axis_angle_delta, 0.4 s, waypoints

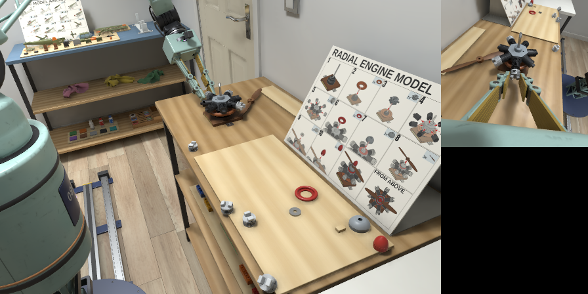R 624 365 860, 15 -70 -70, -98 -20 0, 28. Camera 293 -753 1353, 26 80 -53, 93 -36 -9

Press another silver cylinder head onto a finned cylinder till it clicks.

position: 0.2 -0.6 0.0; rotation: 0.87 0.47 -0.14 0.3; gripper: 2.6
